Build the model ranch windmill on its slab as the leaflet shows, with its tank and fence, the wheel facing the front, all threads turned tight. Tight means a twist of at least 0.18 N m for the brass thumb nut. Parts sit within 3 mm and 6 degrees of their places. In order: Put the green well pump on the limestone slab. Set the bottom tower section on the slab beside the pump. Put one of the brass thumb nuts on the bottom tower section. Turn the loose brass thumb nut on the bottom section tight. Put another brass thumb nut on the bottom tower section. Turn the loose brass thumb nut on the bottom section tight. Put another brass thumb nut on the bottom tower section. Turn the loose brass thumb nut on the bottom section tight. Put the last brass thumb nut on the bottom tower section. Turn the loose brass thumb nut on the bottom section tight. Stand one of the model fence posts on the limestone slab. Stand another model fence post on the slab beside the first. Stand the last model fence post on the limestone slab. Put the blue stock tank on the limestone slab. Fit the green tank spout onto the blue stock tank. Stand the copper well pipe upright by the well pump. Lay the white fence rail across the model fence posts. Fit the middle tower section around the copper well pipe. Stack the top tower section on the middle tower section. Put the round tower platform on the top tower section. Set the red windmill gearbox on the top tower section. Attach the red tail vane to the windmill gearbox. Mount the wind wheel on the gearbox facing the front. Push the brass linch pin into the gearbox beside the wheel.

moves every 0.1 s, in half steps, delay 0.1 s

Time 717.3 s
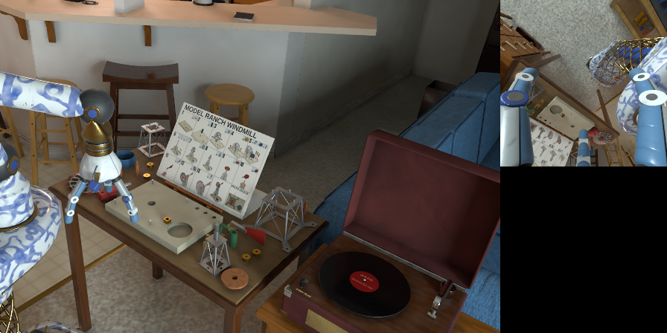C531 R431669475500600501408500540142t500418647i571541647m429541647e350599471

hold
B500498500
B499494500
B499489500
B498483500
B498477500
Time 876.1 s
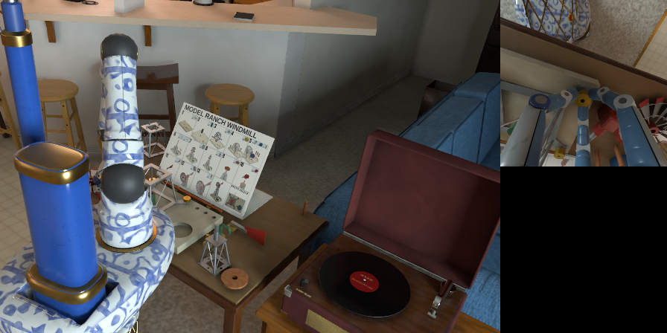C531 R406739585501600500433501574019t500482647i515508647m484508646e424603556

R500504500
hold
R499502503
R500500507
hold
R501498509
R500498504t499514494i487492493m511495495
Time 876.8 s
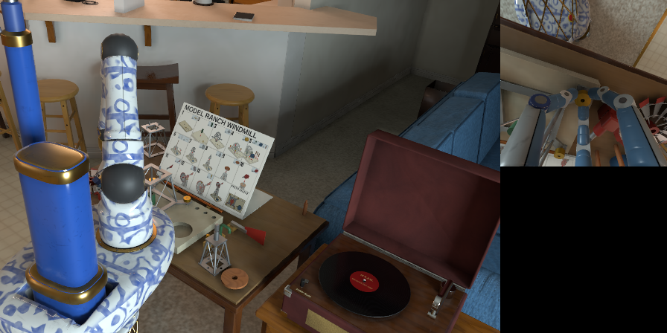C531 R406738586501600499433501574020t500481647i516507647m486508646e424603556

R501500502
R500500500i485493492m510494495
R501502502
hold
R501504502
R500502504m510492494
R501500506
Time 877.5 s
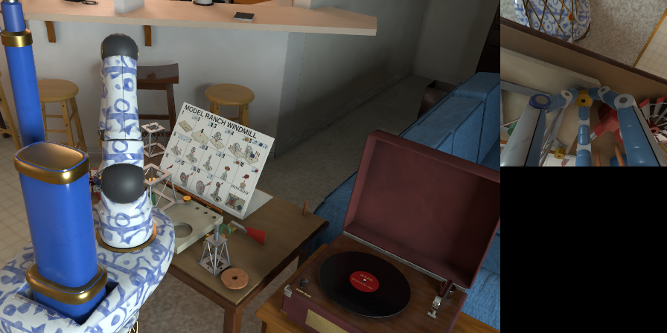C531 R406738585501600499433501574020t500482647i516508647m486509646e424603556

R504498502
R503500501
R502502499
hold
R501504502
hold
R504502502
R504500502m509491495
R503500501
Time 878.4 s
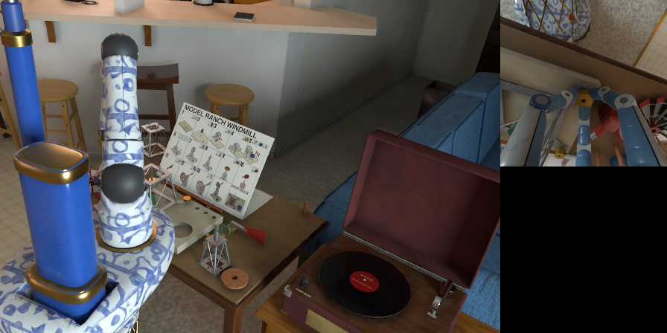C531 R406739585500600500433500574020t500483647i516508647m485510646e424603556

R500502500
hold
R500504500i485493492m510490494
R503504501
R504500500
R503500501
R500502500
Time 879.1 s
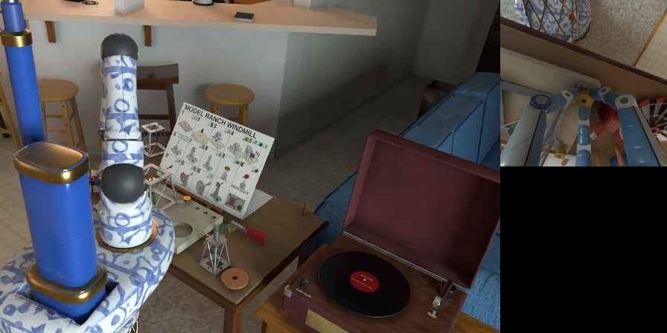C531 R406739585500600500432500574020t500483647i516509647m485510646e424603556

hold
R500504500
hold
R503502501
R504500500
R502500499
R502502499
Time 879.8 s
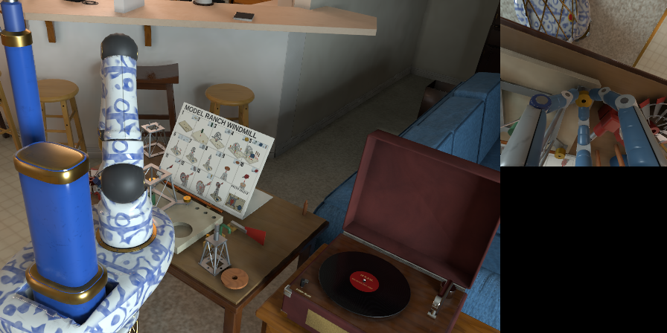C531 R406739585501600500433500574020t500483647i515509647m484510646e424603556

R502504499
hold
R500504500
R502502499
R502500496
hold
R502502499
R500504500
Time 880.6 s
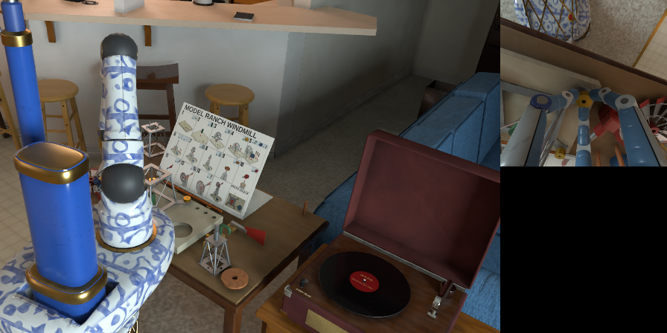C531 R406739585501600500433500574020t500484646i515510646m484510646e424603556

hold
R502504499
R501502497
R501500497i487491494m512491494
R502502499
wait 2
R500500500t500507497i492494496m507494497
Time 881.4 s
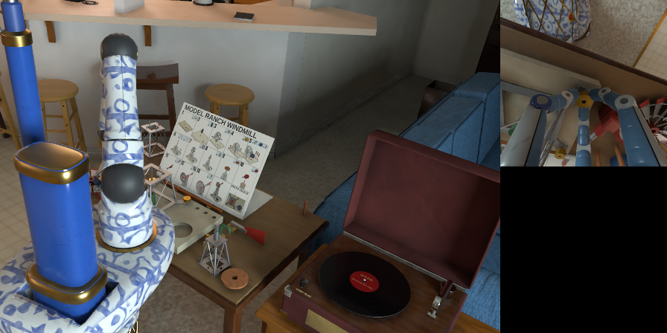C531 R406739585501600500433500574021t500483647i516510647m483510646e424603556

Rt500501499i499499499m501499499
R502502499t500499500i501500500m499500500
Rt500499500i501501500m499501500
Rt500498500i502501500m498501500
Rt500497500i502501500m498501500
Rt500492500i507503500m493503500
Rt500491500i507503499m493504500
Rm495502500
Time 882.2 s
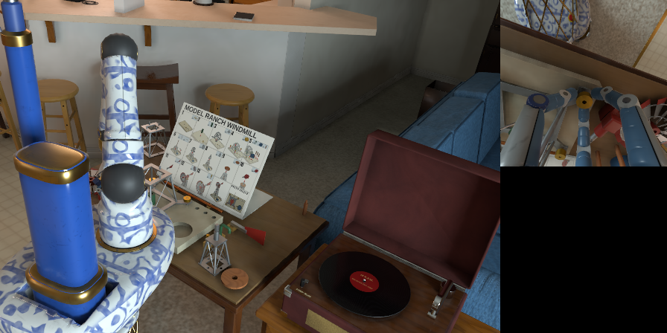C531 R406739585501600500433501574032t500477647i520512647m479513647e424603556

Rm499501500
hold
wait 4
R499500503501496502500
R500500514
R495498541499496503500
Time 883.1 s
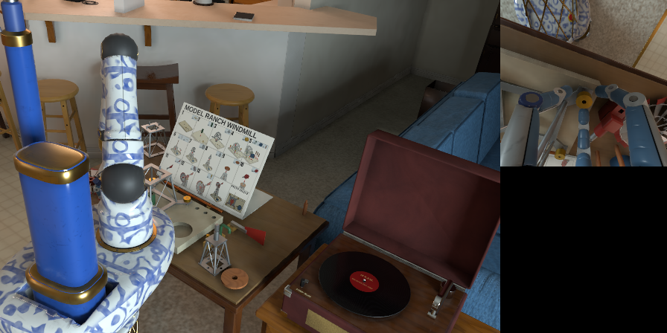C531 R406739585500600500431500573040t500472647i524514646m476514647e425603556

R490498541
R490500504500500500500
R480500472t500503499
R460498478
R457500484t500506498
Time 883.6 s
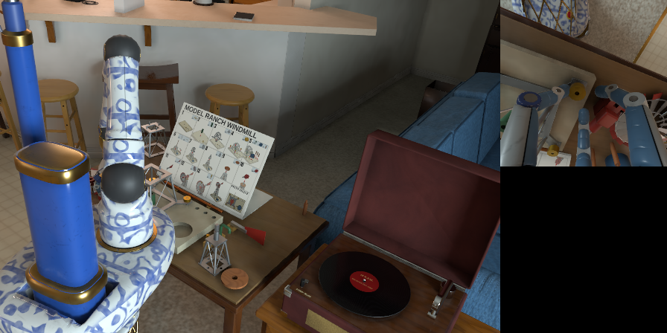C531 R404739588500600500431500572043t500468648i524514646m476514647e424604557

R486500466
R519500455t500508498
R538498479t500502500
R540500496t500499501
R535500481t500498501m499496500
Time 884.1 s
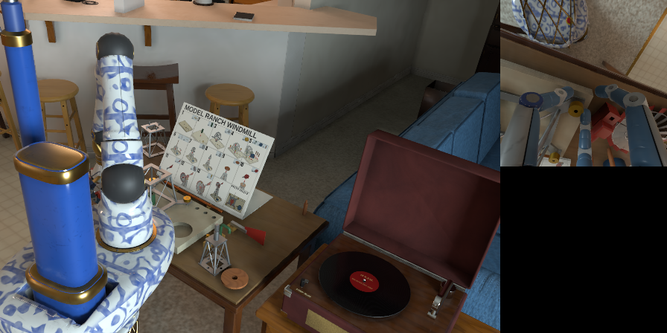C531 R403739581499600500431499572040t500474646i524514646m478519647e422602554

R523500476
R504500514t500499500m504490498
R489502554m508488497
R485502571m505491498
R488500552m501498500
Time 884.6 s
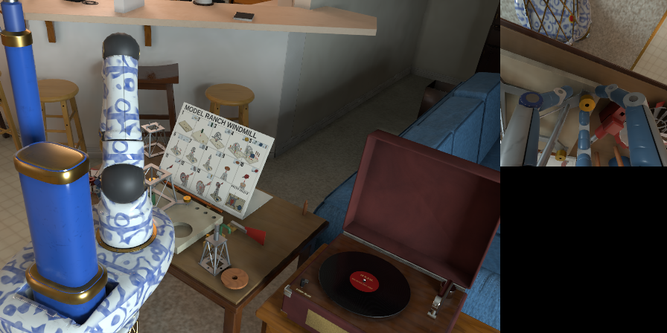C531 R406739587499600500431500572040t500472647i524514646m476513646e426604558

R489498505m499502501
R480498472
R461500475t500504499
R458500481
R486500466t500508498
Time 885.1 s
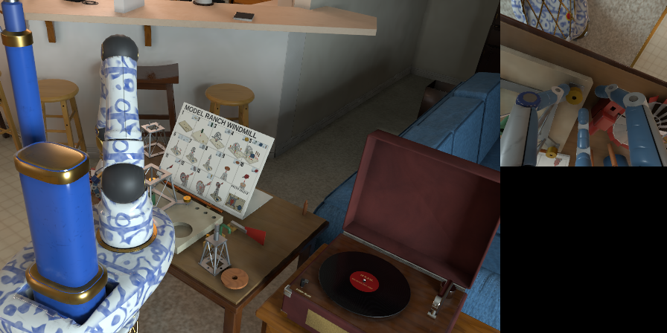C531 R400739587500600500431500572044t500466648i524514646m476514647e421604557

R519500458t500508498
R538498479t500501500
R540500496
R537500480t500498501m499496500
R523500476m501494499
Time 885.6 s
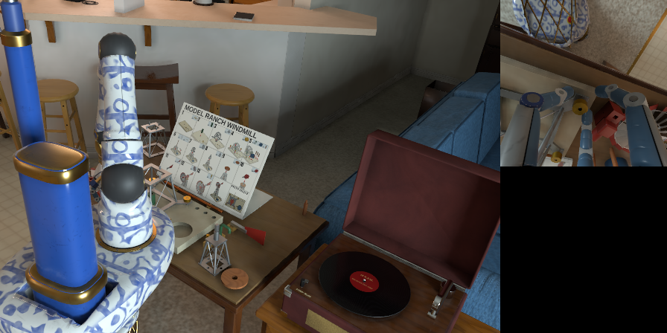C531 R406739581499600500431499572043t500473646i525514646m475521648e425602554

R503500512t500499500m505491498
R489502554m508489497
R485500571m506492497
R488500552m501498499
R489500505m499502501
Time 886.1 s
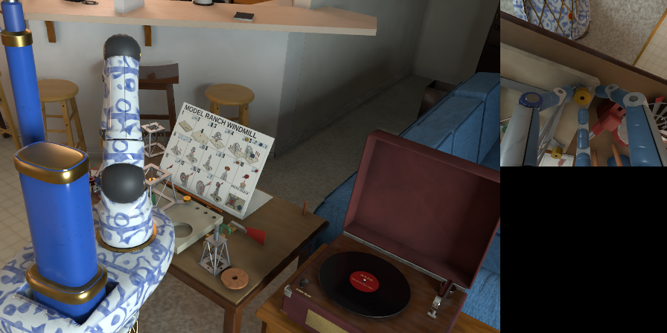C531 R406739590500600499431500572040t500471647i525514646m477511645e426605559

R479500473
R459498476
R458500481t500506498
R486500466t500508498
R520500457t500508498
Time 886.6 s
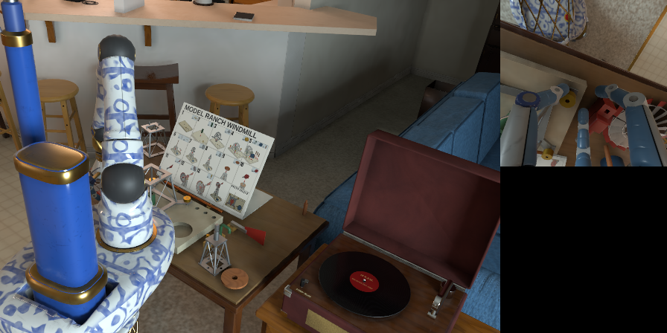C531 R399739586500600500431500572041t500471647i525514646m476513647e421604556

R538498479t500501500
R540500496t500499501
R537500480t500498501m499496500
R523500476m499492499
R504500514t500499500m504488498
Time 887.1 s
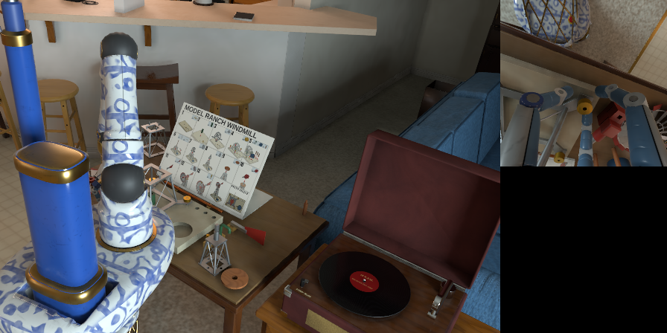C531 R407739580499600500431499572046t500473647i525514646m470523649e425601554

R491502543m508489497
R492500533
Rm502500500
Rm500503500
R500500500
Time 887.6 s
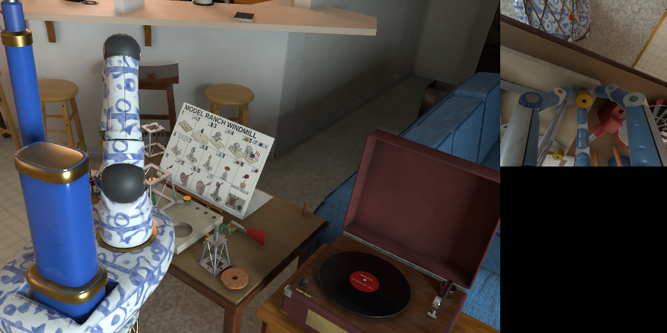C531 R407739585499600500431500572039t500472647i525514646m477512646e425603556

Rm499502500
R500500500
hold
R500502500
hold
hold
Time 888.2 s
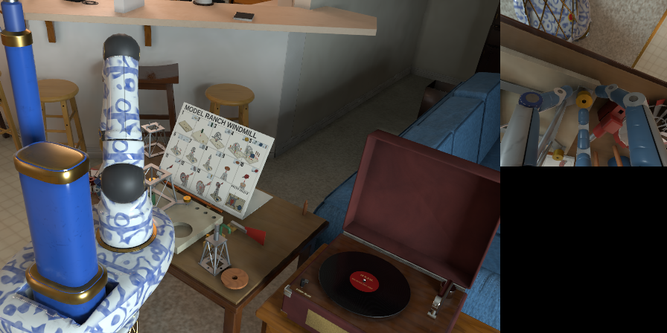C531 R406739585499600500431500572040t500472647i525514646m476514646e425603557

hold
R495498529
R491500550
R490500518
R485500476
R466498472t500503499
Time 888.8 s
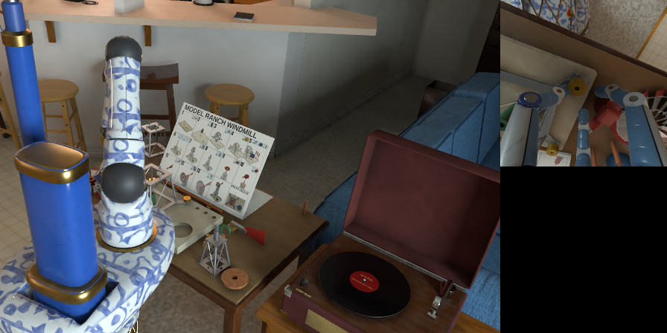C531 R405739590500600500431500572042t500469647i525514646m476514646e425605558

R453500485
R476500473t500507498
R509500454t500509498
R535500469t500503499
R542500495t500499500
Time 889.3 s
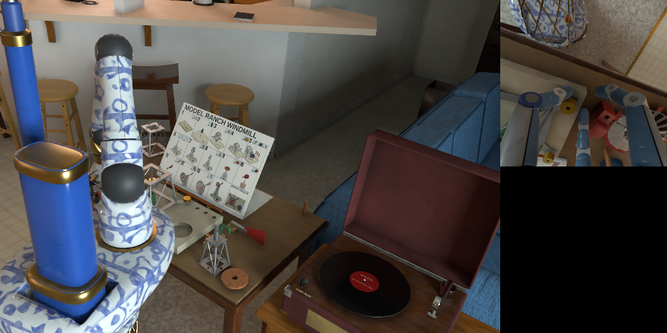C531 R401739581499600500431499572039t500474646i525514646m476515646e422603555

R539500487
R529500470m500495500
R509500499m503492499
R491500546m508488498
R485500571m508490498
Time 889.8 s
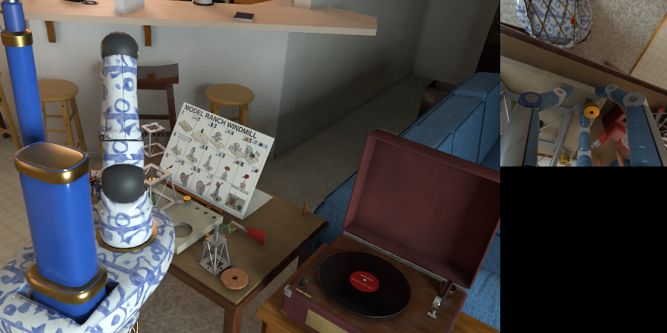C531 R407739581499600500431499572043t500472646i525514646m473517647e425603556

R487500562m502496499
R490500518m500501500
R484500477t500502500m499504500
R466500472
R454500483t500505499
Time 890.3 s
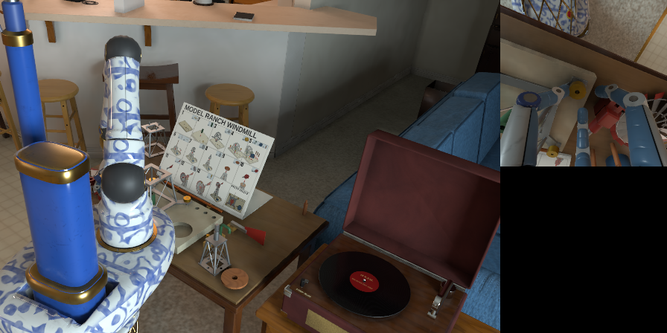C531 R404739588500600500431500572042t500468647i525514646m477513646e423605558

R476500473
R510500456t500508498
R535498469t500502499
R542498495t500499500
R539500487
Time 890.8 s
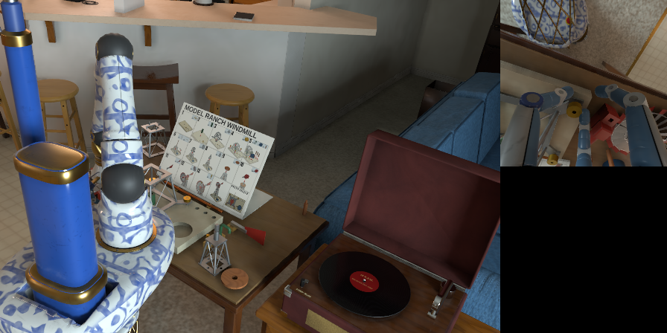C531 R403739581499600500430499572040t500474646i525514646m478520646e423603555

R530500472m498492500
R509500499m501489499
R491502543m507488498
R485502571m507492498
R488500564m503499499
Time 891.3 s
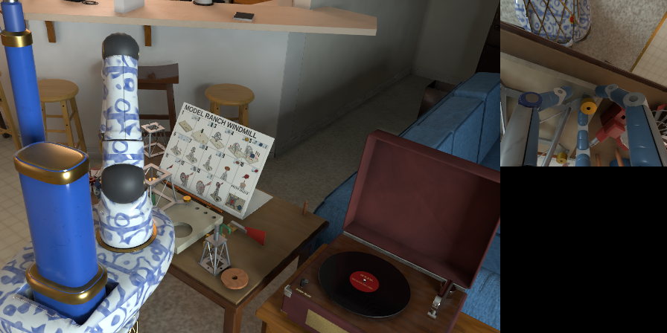C531 R406740585499600500431500572040t500472646i525514646m475512646e426604558

R490498518m501502500
R485500476
R466500472m499502501
R453500485t500504499
R475500471t500507498
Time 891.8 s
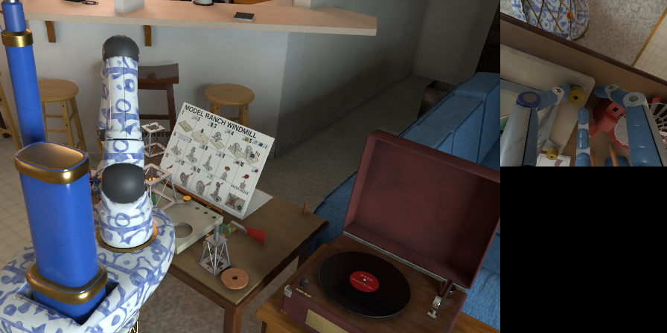C531 R401740587500600500431500572044t500466648i525514646m476513646e422605558

R509498454t500508498m500501500
R535498469t500503500
R543500497t500499501
R539502487
R529500470m498492499
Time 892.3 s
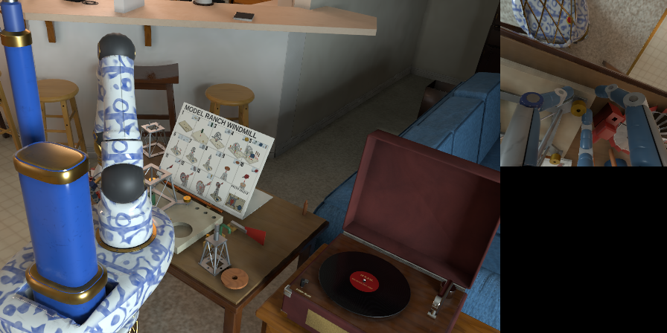C531 R405740582499600500431499572042t500473647i525514646m477521647e424602555

R509500499m501489499
R492500545m508488498
R485500571m508492498
R487500562m503499499
R489500516m500502500
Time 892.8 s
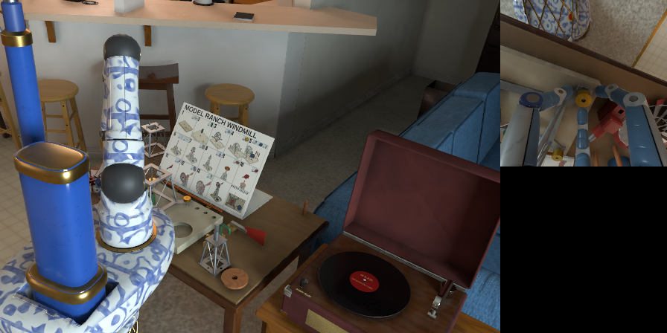C531 R406740589500600499431500572040t500471647i525514646m476511646e426605559

R485500476t500502499
R466500472
R451500490t500505498
R465500500t500507498m500501500
R485498502t500509497
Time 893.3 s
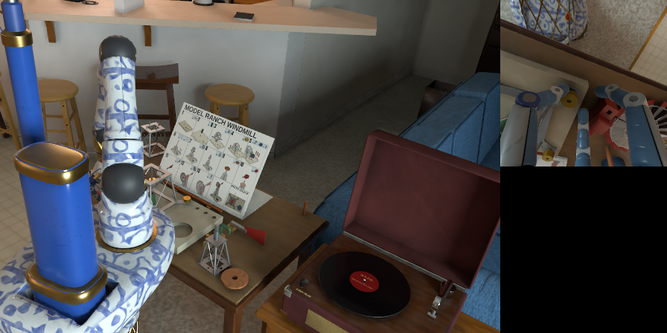C531 R399740587500600500431500572043t500467647i525514646m476513646e421605558

R498498501t500508498
hold
R502500496
R514500473
R525500454t500501500
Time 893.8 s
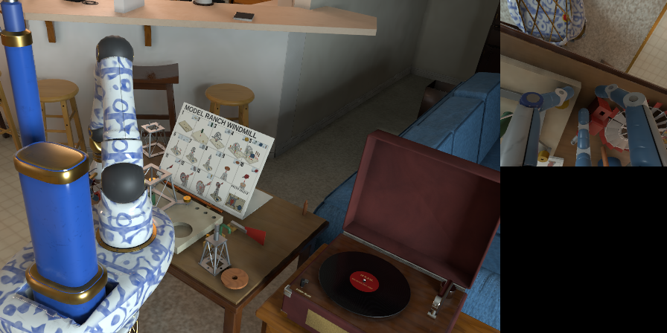C531 R398740586499600500431500572038t500476645i525514646m476514646e421605557

R537498468t500498501
R542498495t500496501
R539500487m499497500
R530500472
R509500499m503491499
